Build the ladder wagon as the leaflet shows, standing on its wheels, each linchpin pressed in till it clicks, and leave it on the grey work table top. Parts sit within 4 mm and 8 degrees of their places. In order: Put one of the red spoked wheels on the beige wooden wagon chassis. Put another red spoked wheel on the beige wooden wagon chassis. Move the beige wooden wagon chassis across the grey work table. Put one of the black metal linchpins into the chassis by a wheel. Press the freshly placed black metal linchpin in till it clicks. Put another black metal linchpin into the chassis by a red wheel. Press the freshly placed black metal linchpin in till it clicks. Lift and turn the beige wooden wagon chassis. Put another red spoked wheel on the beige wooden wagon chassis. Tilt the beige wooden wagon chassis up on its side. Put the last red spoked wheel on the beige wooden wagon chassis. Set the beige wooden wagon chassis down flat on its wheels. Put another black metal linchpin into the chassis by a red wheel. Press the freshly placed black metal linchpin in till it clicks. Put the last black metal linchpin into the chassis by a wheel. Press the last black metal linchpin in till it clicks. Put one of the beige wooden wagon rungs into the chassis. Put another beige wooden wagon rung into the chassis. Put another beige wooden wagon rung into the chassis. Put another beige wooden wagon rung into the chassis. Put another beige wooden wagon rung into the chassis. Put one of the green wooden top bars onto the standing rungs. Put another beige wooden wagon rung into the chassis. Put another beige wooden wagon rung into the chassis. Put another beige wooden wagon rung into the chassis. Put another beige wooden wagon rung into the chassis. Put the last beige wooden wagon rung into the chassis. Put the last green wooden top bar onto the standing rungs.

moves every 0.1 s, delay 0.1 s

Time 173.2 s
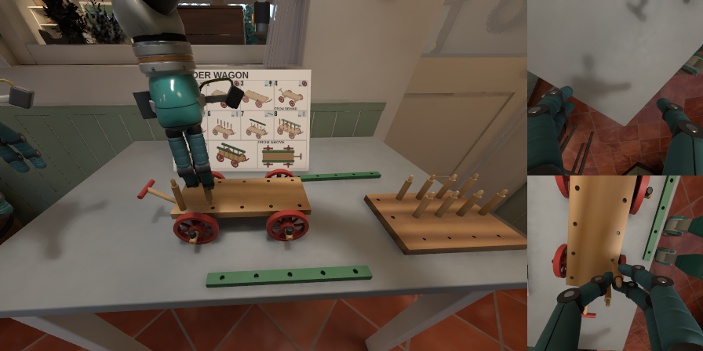C536 R476546308507600495532493405000t500491645i512512648m488503644e540464291 L403546306500600500558500419119t500569645i512433647m488433647e371464242 E497536

hold
hold
hold
R501501502
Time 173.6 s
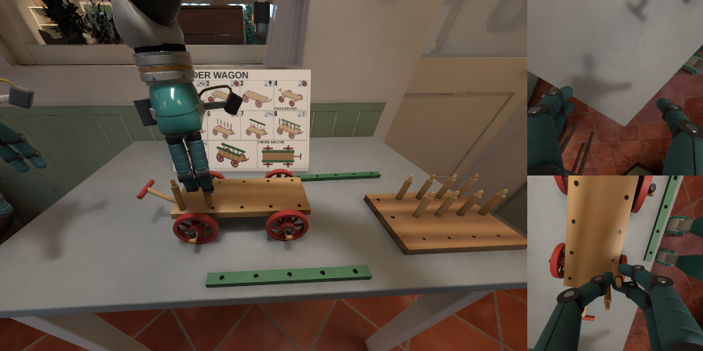C536 R475547308507600495532493406000t500491645i512512648m488503644e540465291 L403546306500600500558500419119t500569645i512433647m488433647e371464242 E497536

R502502503499500501500
R502503503
R502504502
R501505500
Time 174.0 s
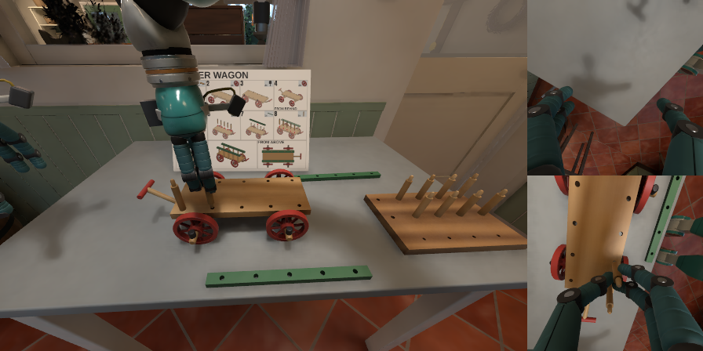C536 R476548309506600494532493406000t500491645i512512648m488503644e541465291 L403546306500600500558500419119t500569645i512433647m488433647e371464242 E497536

R500505500
R500505500
R500505500
R500504500
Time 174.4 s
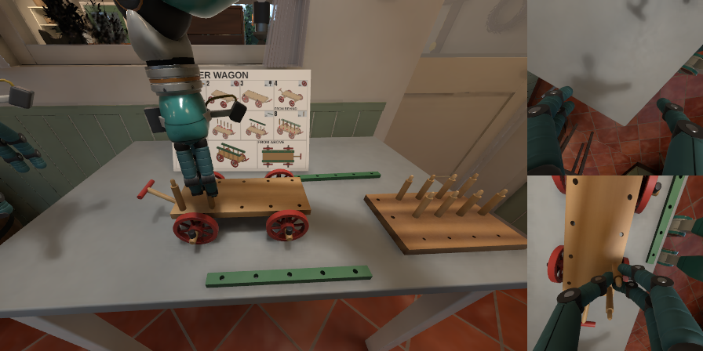C536 R476551309506600494532493406000t500491645i512512648m488503644e541467291 L403546306500600500558500419119t500569645i512433647m488433647e371464242 E497536

R500504500
hold
R500501500
hold
hold
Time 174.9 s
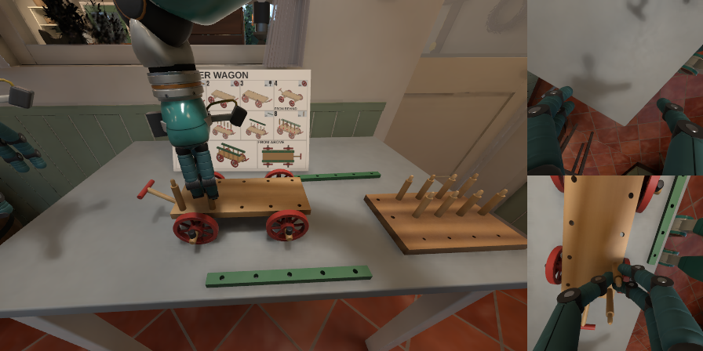C536 R476552309506600494532493406000t500491645i512512647m488503644e540468291 L403546306500600500558500419119t500569645i512433647m488433647e371464242 E497536

hold
R500500500t500505498i500489496
Rt500502500i500496499m500499500
R500499500t500499500i500501500m500501500
Rt500498500i500502500m500503500
Rt500497499i500503499m500504500
Rt500496499i500504499m500505500
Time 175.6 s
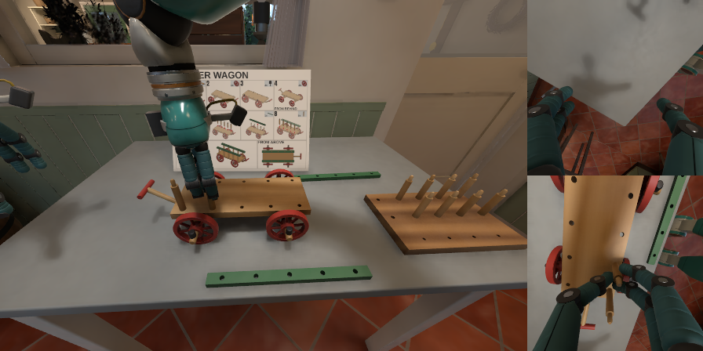C536 R476552309506600494532493406002t500490646i512514648m488503644e541468291 L403546306500600500558500419119t500569645i512433647m488433647e371464242 E497536

Rt500493500i500505499m500509502
Ri500502499m500509502
Rm500508502
R500498500i500499500
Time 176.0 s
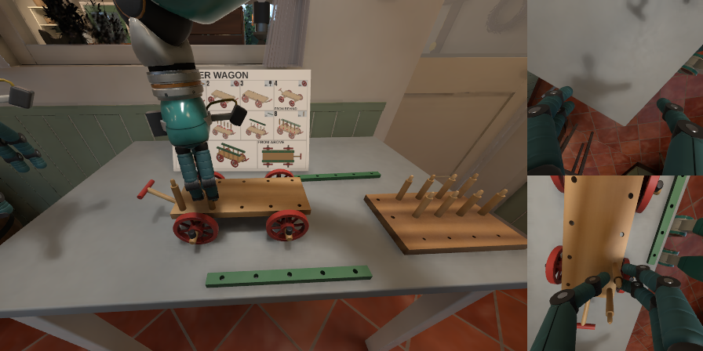C536 R476552309506600494532493406014t500483645i512518647m488512645e541467291 L403546306500600500558500419119t500569645i512433647m488433647e371464242 E497536

R500489500m500503501
R500478500
R504469501500503500500
R510468501500507500500
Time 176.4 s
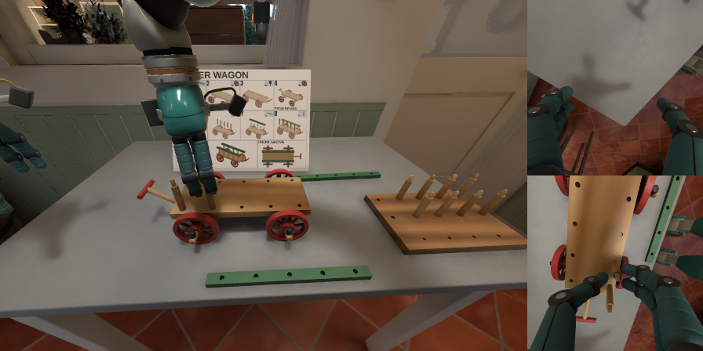C536 R476547309506600494532493406018t500482645i512517647m488516646e541464291 L403546306500600500558500419119t500569645i512433647m488433647e371464242 E497536

R527479505501511500500e528478504
R544494509501513500500
R552502510501514501500
R552504510501513500500
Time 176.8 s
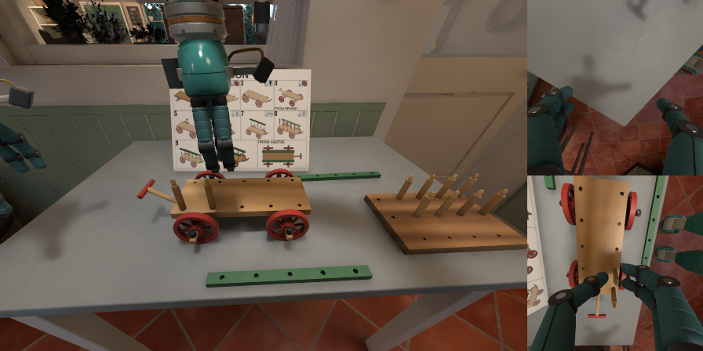C536 R488537311505600495517494402018t500482645i512517647m488516646e554455293 L403546306500600500558500419119t500569645i512433647m488433647e371464242 E497536

R552504510500513500500
R552505510500513500500
R552505510501513500500
R552505510501513500500
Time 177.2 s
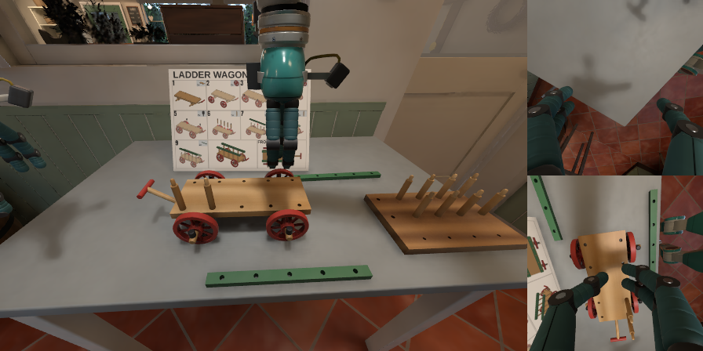C536 R511539316503600496497496400018t500482645i512517647m488516646e575454292 L403546306500600500558500419119t500569645i512433647m488433647e371464242 E497536

R552504510501513500500
R552504510501513500500e536496487
R552505510501513500500e533497485
R552504511501513500500e532499484
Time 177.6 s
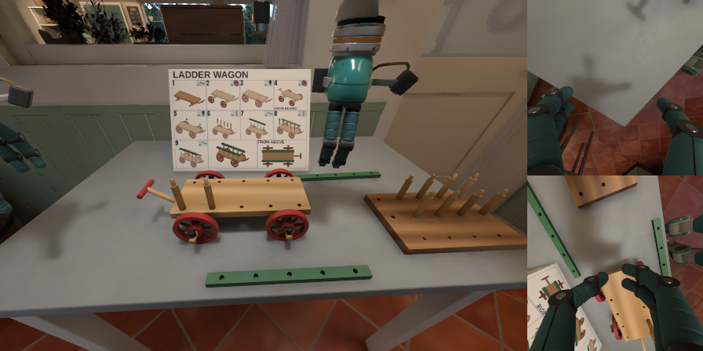C536 R534541321502600497477498403018t500482645i512517647m488516646e592452287 L403546306500600500558500419119t500569645i512433647m488433647e371464242 E497536

R552504511501513500500
R552506509500513500500
R552504510501513500500
R552504510501513500500
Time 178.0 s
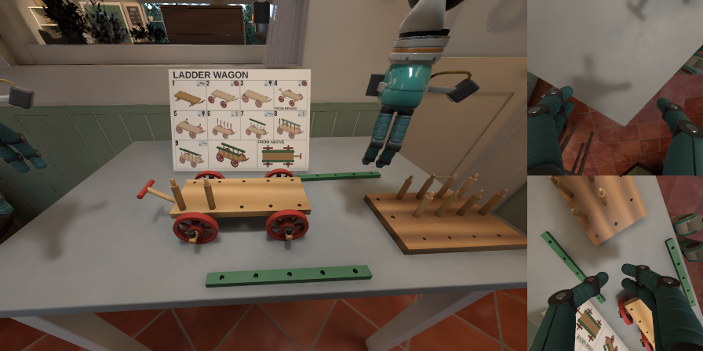C536 R557543326501600498458498409018t500482645i512517647m488516646e606453280 L403546305500600500558500419119t500569645i512433647m488433647e371464242 E497536

R550509510501514500500
R543513509501513500500
R528518505501511500500
R513520502501508500500
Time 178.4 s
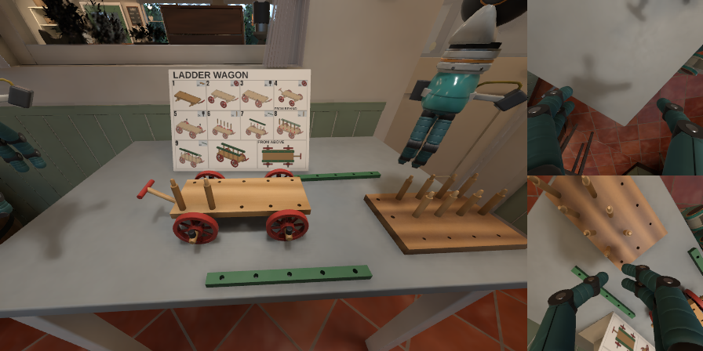C536 R578547330500600499440499420018t500482645i512517647m488516646e615456274 L403546306500600500558500419119t500569645i512433647m488433647e371464242 E497536

R504514501501504499500
hold
R500500500500500500500
hold
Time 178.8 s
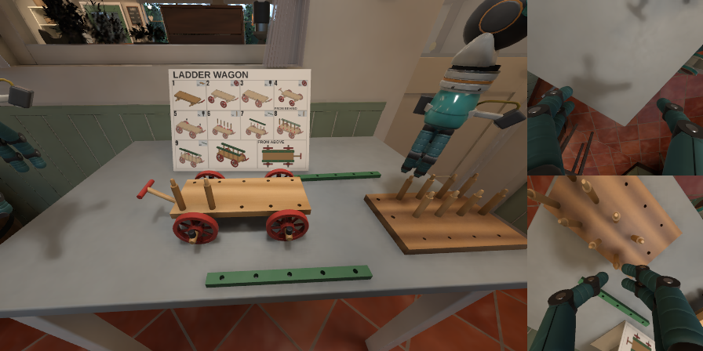C536 R581553331500600500434500425018t500482645i512517647m488516646e615458274 L403546306500600500558500419119t500569645i512433647m488433647e371464242 E497536

hold
R499508499e497500503
R499515498
R499518499500501500500
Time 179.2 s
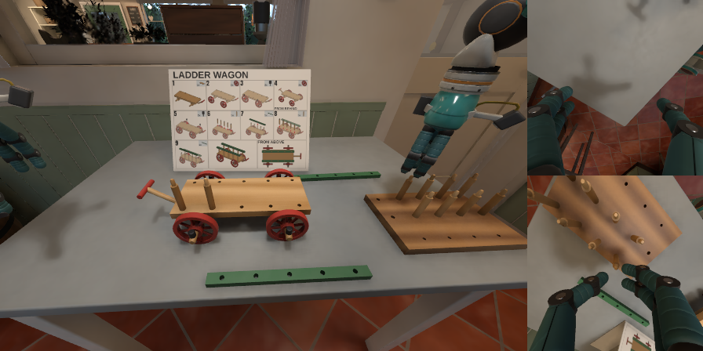C536 R581554331500600500434500424018t500482645i512517647m488516646e615458274 L403546306500600500558500419119t500569645i512433647m488433647e371464242 E497536

R500518500
R500517500
R500514500t500504500i500496500m500496500
R500509500t500505500i500495500m500495500
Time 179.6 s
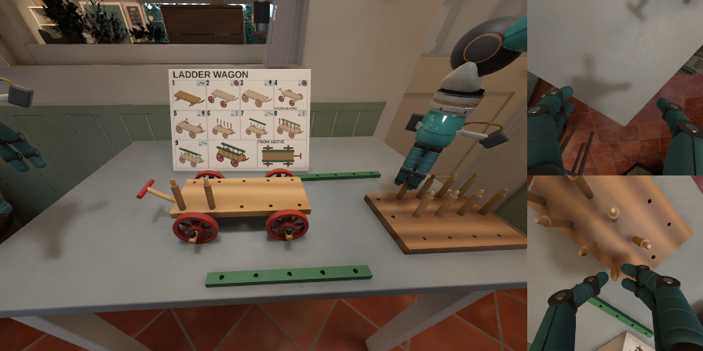C536 R581562330500600500434500425018t500482645i512517647m488516646e614462276 L403546306500600500558500419119t500569645i512433647m488433647e371464242 E497536

Rt500505500i500495500m500495500
R500501500t500505500i500495500m500495500
Rt500505500i500495500m500495500
Rt500499500i500499500m500495500
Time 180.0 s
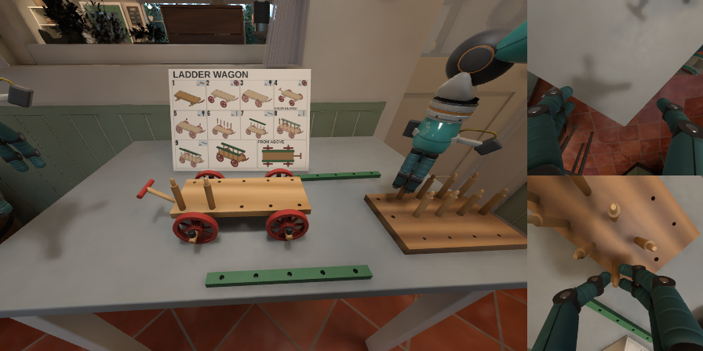C536 R581564330500600500434500425007t500487645i512512647m488511647e613464276 L403546306500600500558500419119t500569645i512433647m488433647e371464242 E497536

Rt500499500m500495500
Rt500503499i500496499m500499500
Rt500509497i500494498m500498498
Rt500512496i500492497m500496497
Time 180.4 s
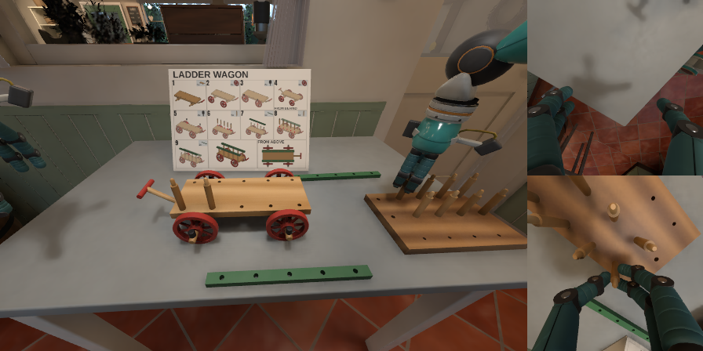C536 R581564330500600500434500425004t500487646i512511647m488506647e613464276 L403546306500600500558500419119t500569645i512433647m488433647e371464242 E497536

Ri500491496m500495497
R500498500i500489496
R499488500500499500500
R496477500500497500500t500507497
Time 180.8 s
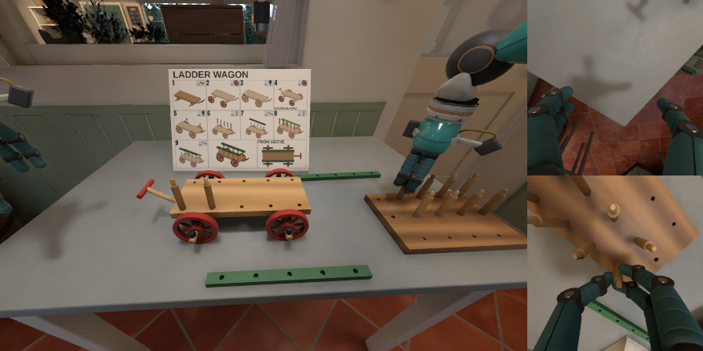C536 R581564330500600500434500425000t500491645i512512647m488503644e613464276 L403546306500600500558500419119t500569645i512433647m488433647e371464242 E497536

R481473497499493499500
R465476492498489499500
R454482490498488500500
R449489490499489500500
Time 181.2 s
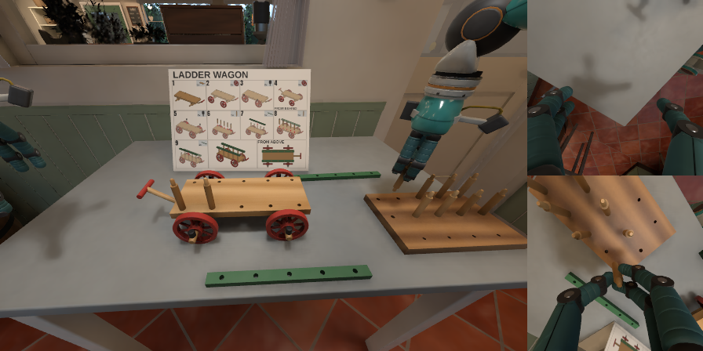C536 R573554329501600499442500419000t500491645i512512648m488502644e612458277 L403546306500600500558500419119t500569645i512433647m488433647e371464242 E497536

R447492489499489500500e474494516
R447492488498488500500e471494517
R447491489498488500500
R447492489498489500500
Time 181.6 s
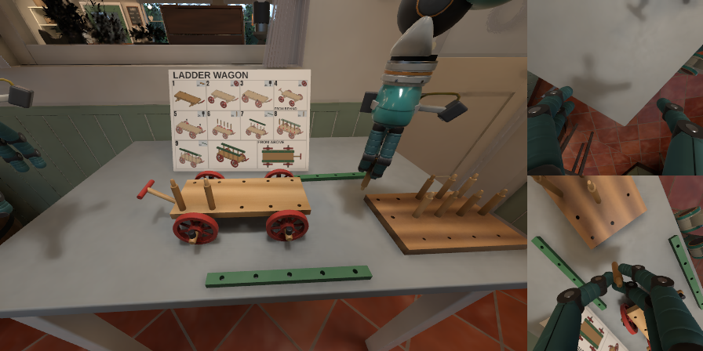C536 R550549323501600497457498410000t500491645i512512648m488502644e601455283 L403546306500600500558500419119t500569645i512433647m488433647e371464242 E497536

R448490489499489500500
R447491489499489500500
R448492489499489500500i500487495
R447492489499489500500
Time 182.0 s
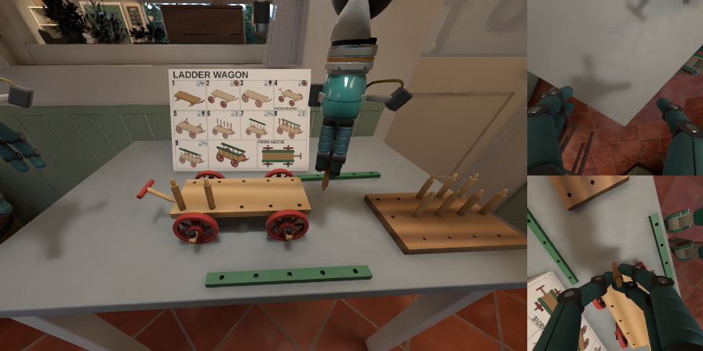C536 R527545318503600496473497404000t500491645i512512648m488502644e587455290 L403546306500600500558500419119t500569645i512433647m488433647e371464242 E497536

R448491489499489500500
R447492488498488500500
R449495489498488500500e454501504
R453500490499488500500e457504501
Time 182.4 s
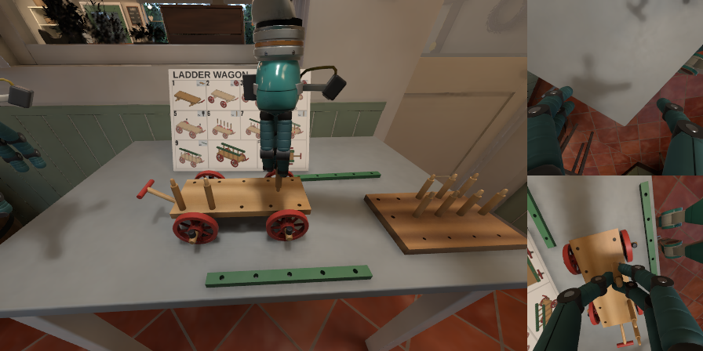C536 R504542313504600494491494401000t500491645i512512648m488502644e568456293 L403546306500600500558500419119t500569645i512433647m488433647e371464242 E497536

R469511493500490500500
R485518497500493501500
R496514499499496501500
R500505500
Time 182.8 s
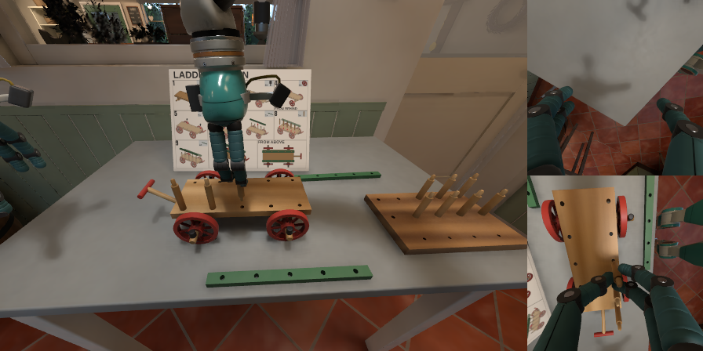C536 R490545310505600493506493400000t500491645i512512648m488502644e554460294 L403546306500600500558500419119t500569645i512433647m488433647e371464242 E497536

hold
R500500500
hold
R501502501
R501504502499501501500
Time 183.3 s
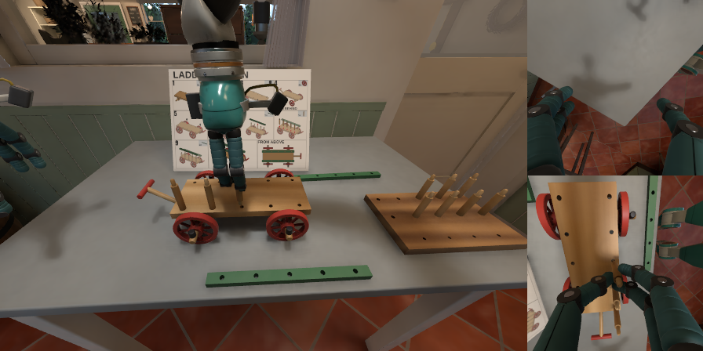C536 R489547309505600493507492401000t500491645i512512648m488502644e554461294 L403546306500600500558500419119t500569645i512433647m488433647e371464242 E497536

R501505502
R501504501
R501505500
R500505500
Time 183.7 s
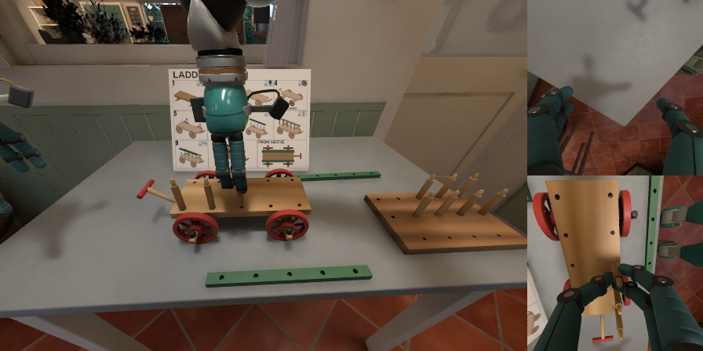C536 R490548310504600492506492401000t500491645i512512648m488502644e554462294 L403546306500600500558500419119t500569645i512433647m488433647e371464242 E497536

R500505500
R500505500
R500505500
R499504500
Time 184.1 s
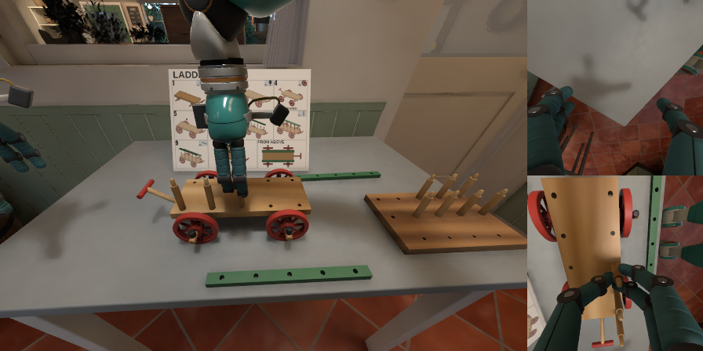C536 R490551310504600492506492401000t500491645i512512648m488502644e554464294 L403546306500600500558500419119t500569645i512433647m488433647e371464242 E497536

hold
R500501500
hold
hold
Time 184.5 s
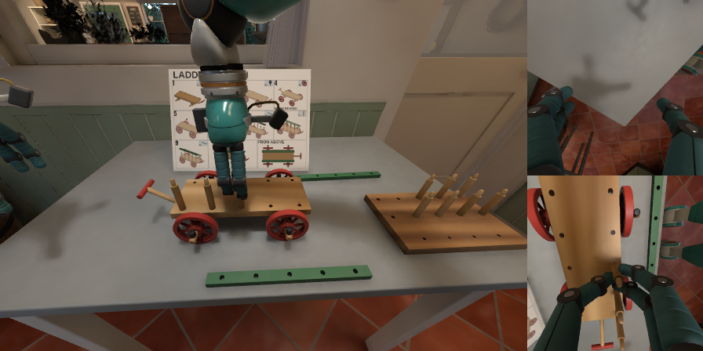C536 R490552310504600492506492401000t500491645i512512648m488502644e554464294 L403546306500600500558500419119t500569645i512433647m488433647e371464242 E497536

R500500500499500500500t500503499i500493498m500499500
Rt500499500i500499500m500499500
R500500500t500499500i500501500m500502500
Rt500498500i500503500m500504500
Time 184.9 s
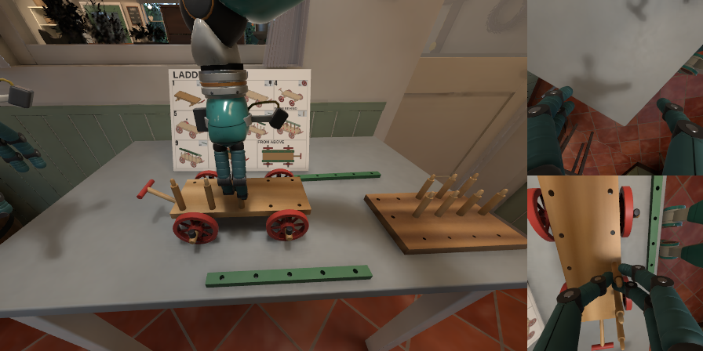C536 R490552310504600491506491401000t500490645i512513648m488502644e554465294 L403546306500600500558500419119t500569645i512433647m488433647e371464242 E497536

Rt500497499i500504499m500505500
Rt500493500i500506499m500509501
Ri500503499m500510502
Rm500508502
